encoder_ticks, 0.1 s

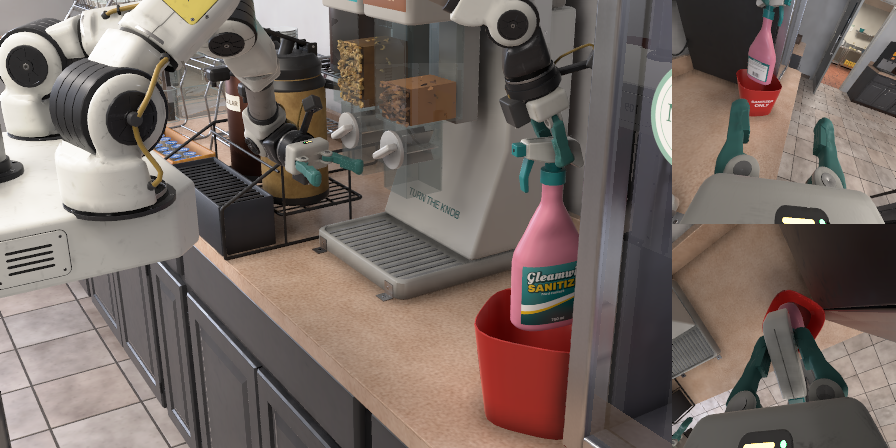R joints -11 44 -38 81 -142 -44 -23, 605 -315 396, 37 -8 -93, -23 -97 -1, 23. L joints -34 74 -43 105 -53 -115 -152, 464 30 298, 17 -98 -12, -98 -17 1, 72. Torso joints 965. Camera -171 -1146 742, 44 82 -37, 87 -48 -3
1918,2546,1613,2969,433,1547,1784,23,1664,2895,1554,3241,1440,735,316,72,965

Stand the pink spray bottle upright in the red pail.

1928,2586,1641,2996,467,1613,1753,14,1664,2895,1554,3242,1440,734,315,72,965
